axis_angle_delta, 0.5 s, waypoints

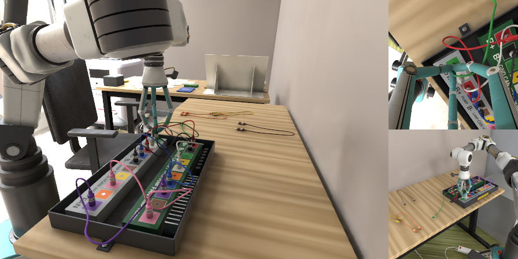R 408 -210 73, 0 0 -100, -20 -98 0, 2, tips 0 -7 198, 6 2 197, -8 3 198. Base. Camera 187 -887 346, 44 82 -36, 89 -46 2

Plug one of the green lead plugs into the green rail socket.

position: -0.1 -0.1 -1.6; rotation: -0.02 1.00 0.02 0.2; gripper: 0.0; thumb: 0.0 0.8 -0.3; index: -1.1 -0.6 -0.4; middle: 1.3 -0.7 -0.5
base: 0.0 0.0 0.0
